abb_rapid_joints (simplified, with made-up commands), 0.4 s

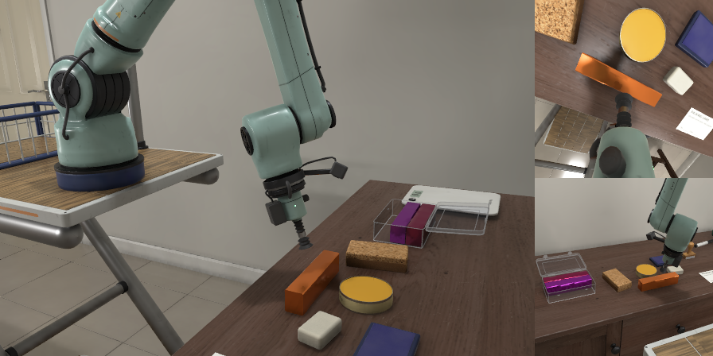R joints -6 41 3 124 53 -5 91, 710 -45 78, 32 0 -95, 65 -73 22, 40. Camera 995 -682 395, -47 84 -27, 88 48 -3
MoveAbsJ [-5.8,41.2,2.8,123.6,52.9,-5.2,91.0], v10, fine, tool0;
g_MoveTo 40.0;

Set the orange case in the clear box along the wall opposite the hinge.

MoveAbsJ [-23.9,49.7,-19.6,114.0,50.9,17.6,100.3], v300, fine, tool0;
